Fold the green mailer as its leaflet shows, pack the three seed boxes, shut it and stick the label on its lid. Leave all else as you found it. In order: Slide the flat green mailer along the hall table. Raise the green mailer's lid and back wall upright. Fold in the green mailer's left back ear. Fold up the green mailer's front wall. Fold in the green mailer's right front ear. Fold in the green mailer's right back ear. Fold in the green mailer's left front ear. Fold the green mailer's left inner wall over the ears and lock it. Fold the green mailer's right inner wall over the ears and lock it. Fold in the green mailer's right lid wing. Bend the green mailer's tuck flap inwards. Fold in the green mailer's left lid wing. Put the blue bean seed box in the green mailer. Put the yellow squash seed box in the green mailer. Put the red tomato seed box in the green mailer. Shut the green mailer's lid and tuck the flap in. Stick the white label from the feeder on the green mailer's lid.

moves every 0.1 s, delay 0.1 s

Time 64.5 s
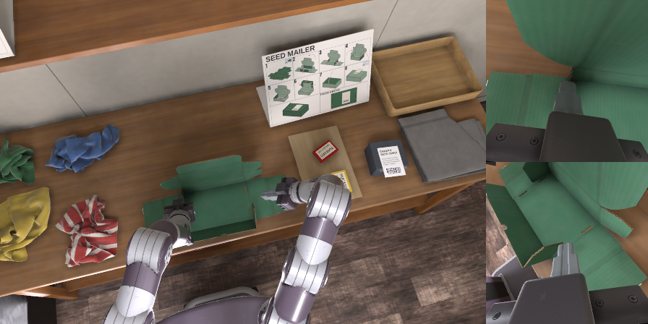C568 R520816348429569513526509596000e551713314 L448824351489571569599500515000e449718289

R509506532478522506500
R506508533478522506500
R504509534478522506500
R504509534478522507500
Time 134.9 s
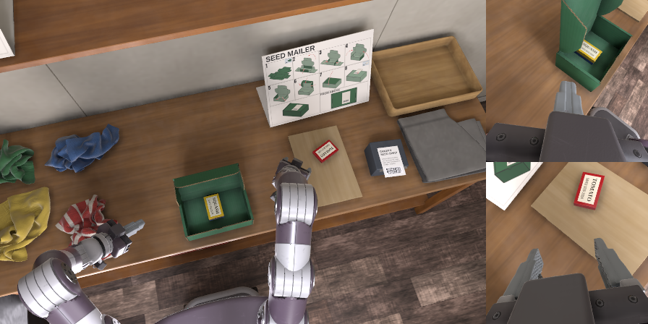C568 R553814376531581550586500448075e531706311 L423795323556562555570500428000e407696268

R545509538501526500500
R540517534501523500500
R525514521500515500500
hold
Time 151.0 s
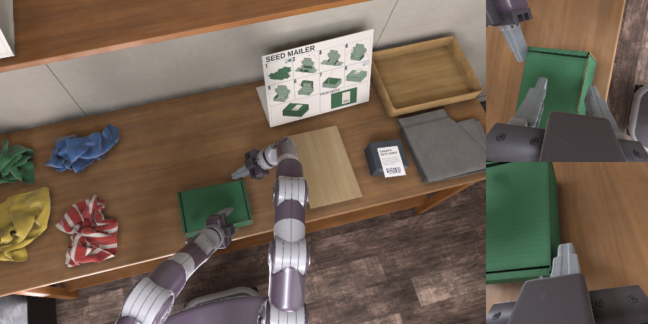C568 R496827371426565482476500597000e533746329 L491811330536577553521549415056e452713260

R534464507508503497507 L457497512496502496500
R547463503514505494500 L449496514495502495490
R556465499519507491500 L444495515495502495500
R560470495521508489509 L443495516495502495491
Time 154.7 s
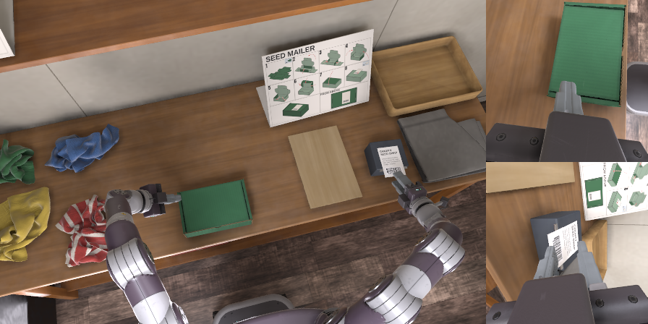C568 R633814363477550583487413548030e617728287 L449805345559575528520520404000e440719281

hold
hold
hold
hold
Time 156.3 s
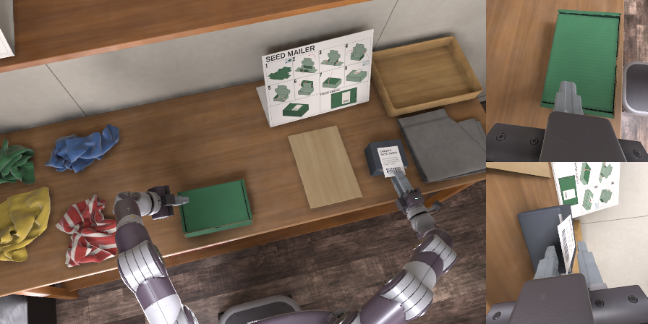C568 R638825370474515596496401514030e625758290 L455805344560575528520520404000e445718280

hold
hold
R499499499
hold
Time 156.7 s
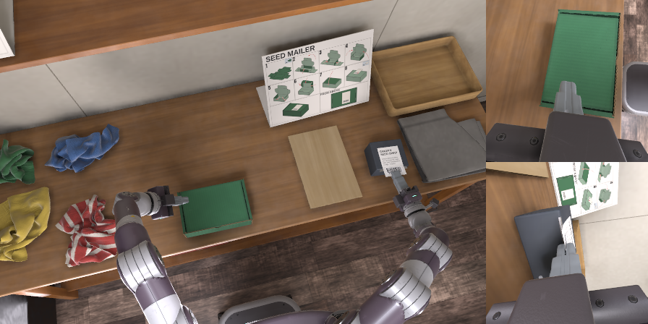C568 R637825372475514596497401514000e624759291 L455805344560575528520520404000e445718280

hold
hold
hold
R500488495 L498500500
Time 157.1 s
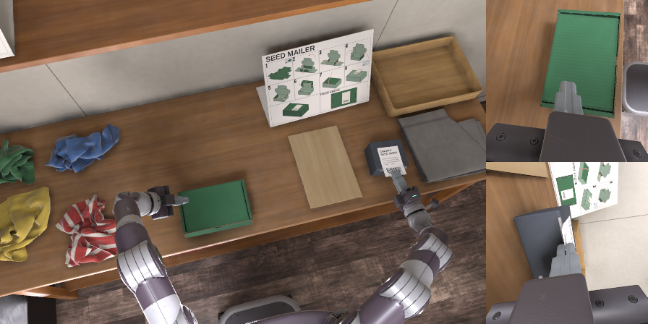C568 R637825372475514596498401513000e624759291 L455805344560575528520520404000e445718280

R500477492 L497500500501500500500
R501471491
R495473490
R473480489497499499500
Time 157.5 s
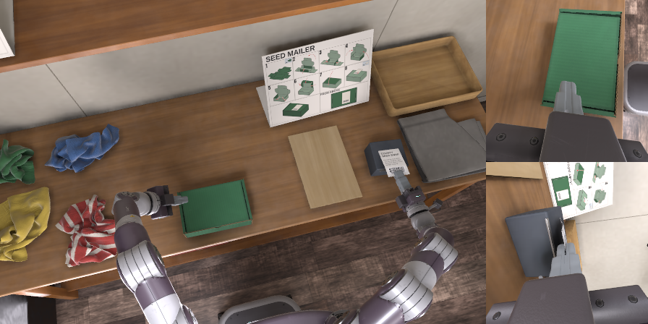C568 R638818369476514596497401514000e625751289 L454805344560575528519521404000e445719280

R448489488494499499500
R434493488493498499500
R431494487493498499500
R431494487493498499500
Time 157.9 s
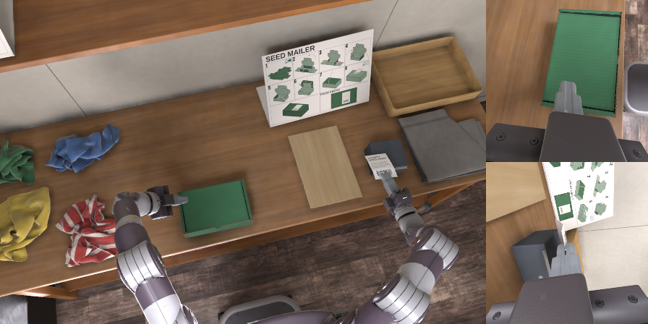C568 R620812365475521595495402521000e616737290 L454805344560575528520521404000e444719280

R432494486493498499500 L500499499
R432494486493497499500
R432495486494497499500
R431496486496498499500
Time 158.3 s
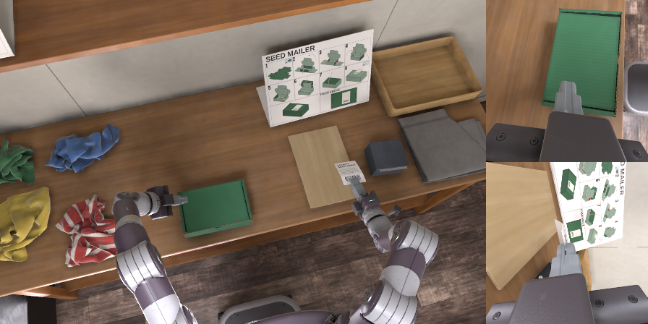C568 R592810359474532591493405531000e599725292 L454805344560575528520521404000e445719280

R431497485497498500500
R432498485
R433499485500498501500
R433500484501498501500
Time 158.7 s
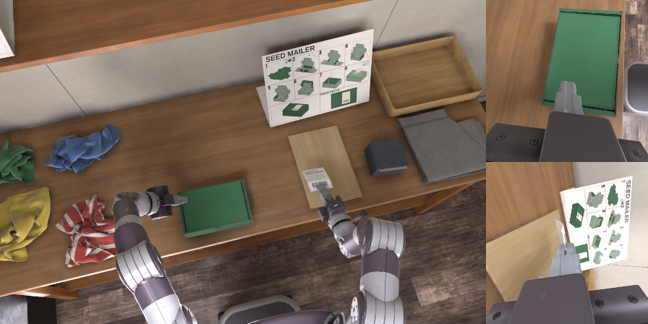C568 R563809353473537589491407535000e578720293 L454805344560575528520521404000e445719280

R433501484502498501500
R434502483504498502500
R434502483506498502500
R434503482506498502500
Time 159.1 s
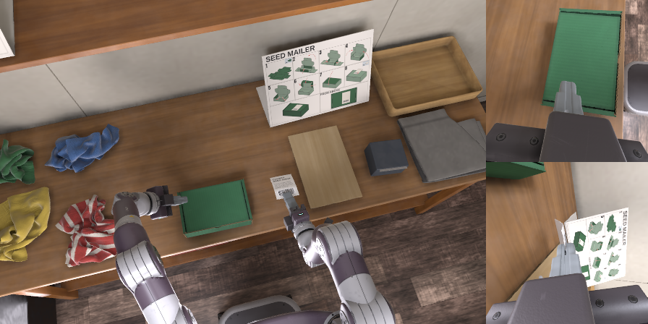C568 R539810348471535589491406533000e553722291 L454805344560575528520521404000e445719280

R434504482507498502500
R434505482507499502500
R435505482507499502500
R435504482507498502500
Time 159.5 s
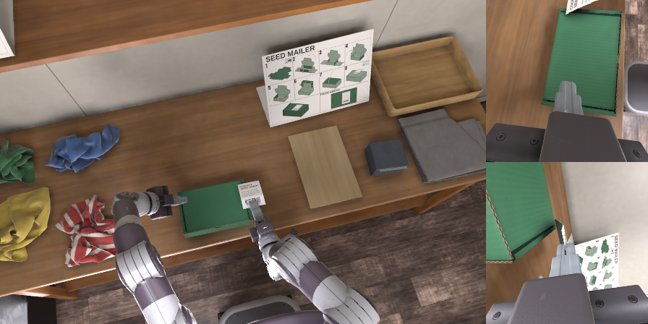C568 R508812341469524592493403523000e530730282 L454805344560575529520521404000e445719280

R440503483507498502500
R462502488
R487500495502499501500
hold
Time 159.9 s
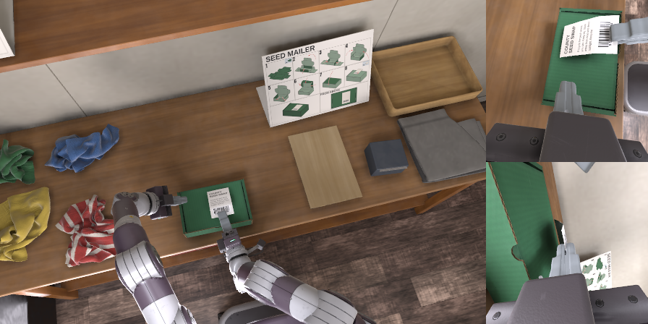C568 R484814334467514593495401513000e515738272 L454806344560575529520521404000e445719280

hold
hold
hold
R501499500
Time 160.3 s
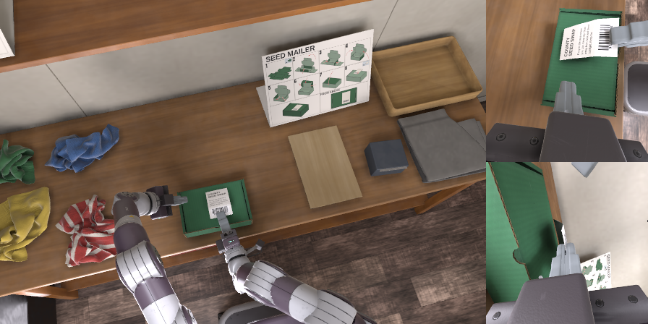C568 R484814334467514593495401513000e515739272 L454805344560575528520521404000e445719280

R502499500
hold
hold
L501500499
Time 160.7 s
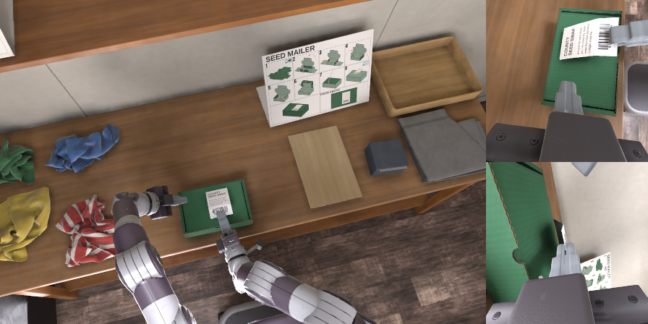C568 R484814335467514593495401513000e516739272 L454805344560575528520521404000e445719280

hold
B499499500
B497499502
B497498502
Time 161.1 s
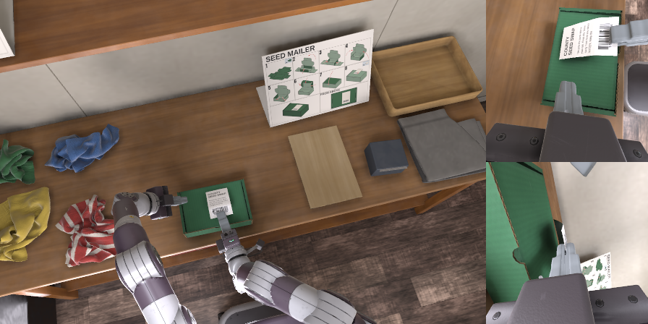C568 R484814334467514593495401513000e516739272 L454806344560575528520521404000e445719280

hold
R501499500
hold
hold
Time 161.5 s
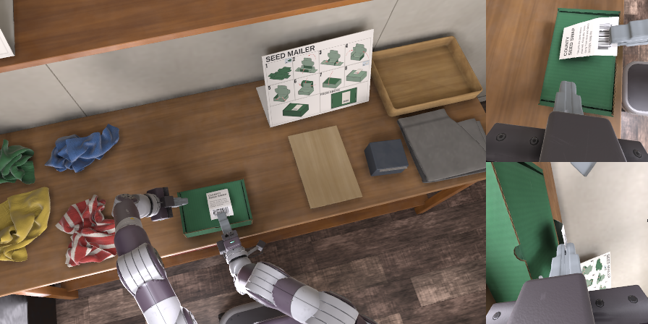C568 R485814334466514593495401513000e516739271 L454806343560575529520521404000e445719279

L501498499
hold
hold
hold
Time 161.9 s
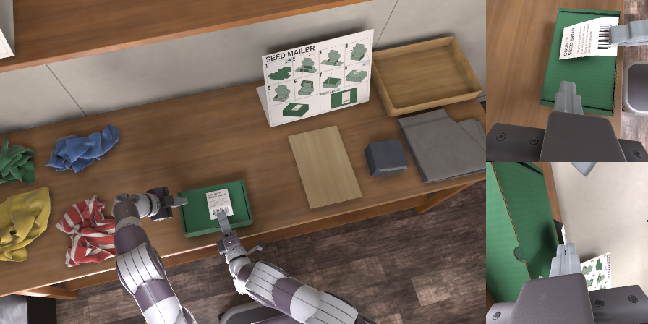C568 R485814334466514593495401513000e516739271 L454806343560575529520521404000e445719279

R501507500 L514504506500500503500
R501514501 L528509513499499506500
R502517502500501500500 L535512516498499507500
R502516502 L534511516499499507500
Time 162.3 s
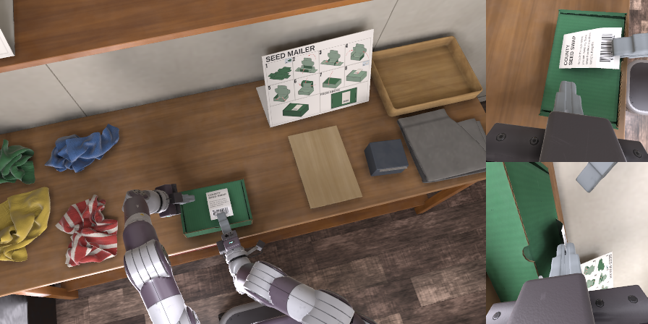C568 R484818334467514593495401513000e516742272 L461808347555578528520521404000e449719281

R501510500 L533511516499499507500
L533511516499498507500
L534511516499498507500
L532511515500499507500
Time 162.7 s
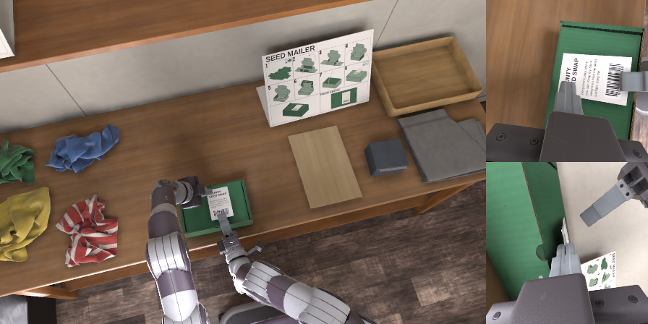C568 R485822335467514594495401513000e515746273 L473813353548583527519520404000e460721286

L520513509
L507515503
L501516499
L500515498
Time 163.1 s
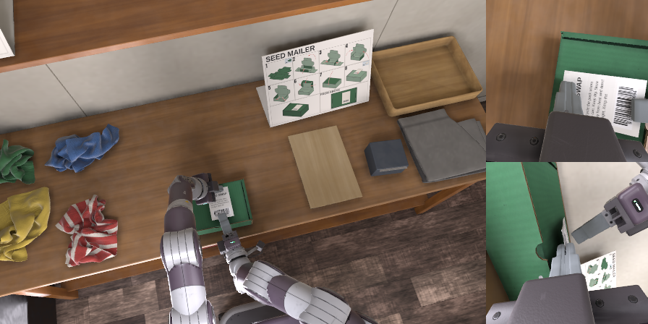C568 R485822335467514593495401513000e515746273 L482819358543586527519521404000e466725290

L500509499
hold
hold
R501496498500500500520
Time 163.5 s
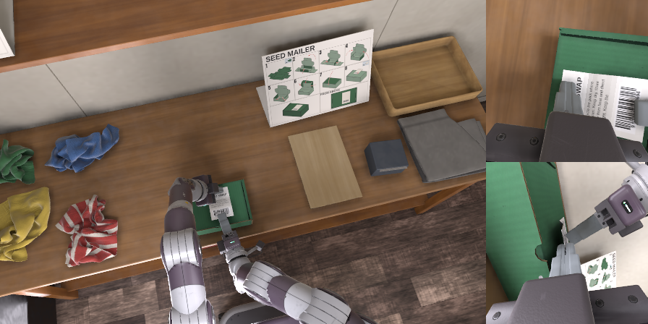C568 R485821335467514593495401513000e515746273 L482822357543586528519521404000e466727291

R501493498
R501493498
R501497498
R503499489
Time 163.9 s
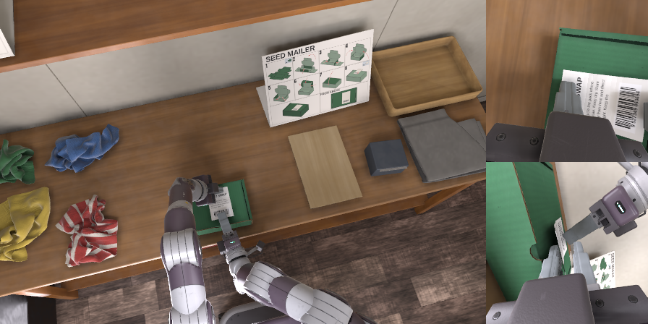C568 R485819334467514593495401513020e515744273 L482822358543586528519522404000e466727291

R505500478
R505500473
R504502474500500500490
R500512485
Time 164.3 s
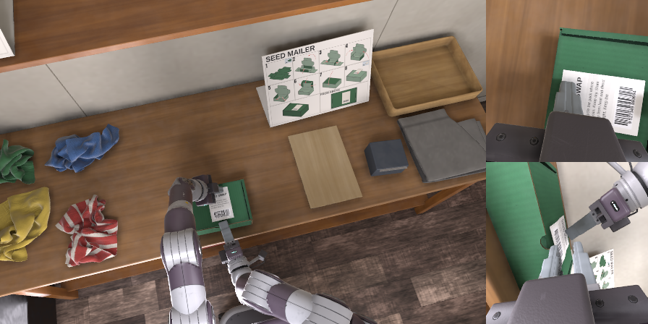C568 R486820325467514593495401513020e514744268 L482822358543586528519522404000e466727291

R496523496500501500485
R493529502
R493527502
R496517501 L501505499499500501500
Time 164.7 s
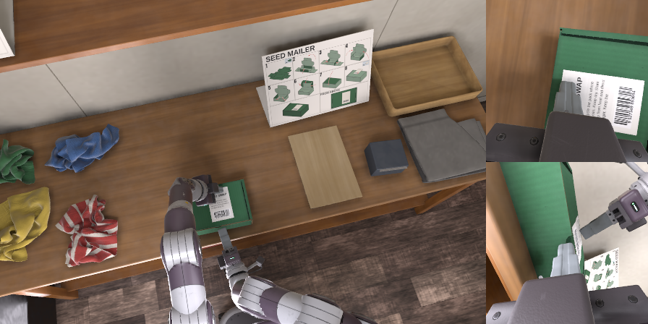C568 R485828324468514594495401513000e511752265 L482822358543586528519522404000e466727291

R499506500500499500500
hold
hold
L501505498
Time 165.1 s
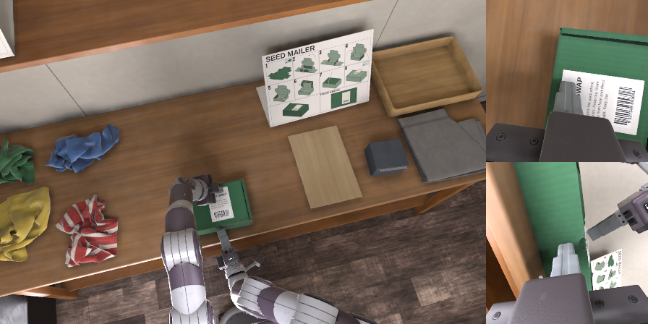C568 R484832324467514594495401513000e510756265 L482822358543586527519521404000e466727291

L501505494
L502505490
L503506486
L504506484
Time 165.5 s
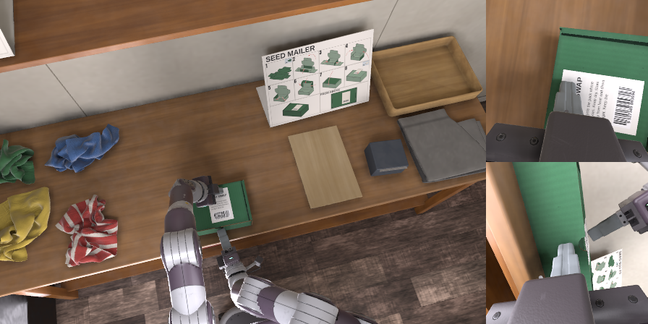C568 R484832324467514593495401513000e510756265 L482822357542586528519522404000e466726290

L505506483
L505506482
L505507482
L505507482
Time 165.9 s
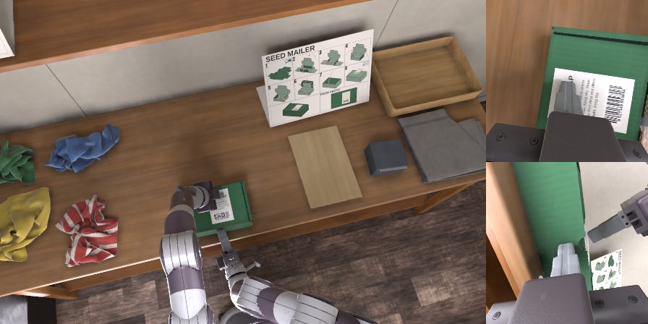C568 R484832323467514593495401513000e510756265 L483822352542586529519523405000e466723288

L505507482
L505507481
L506507480
L506508480
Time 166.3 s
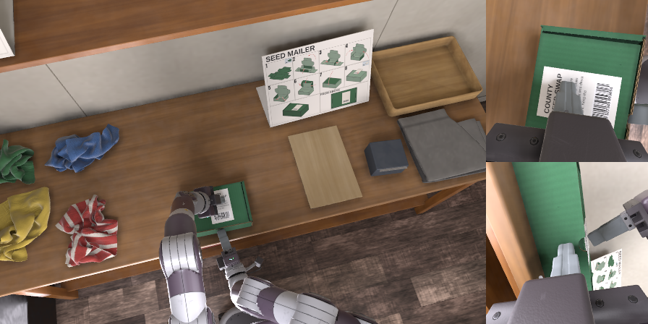C568 R484832323467514593495401513000e510756265 L484822348542586530519523405000e467721286

L505507481
L505507482
L505507481
L506507481
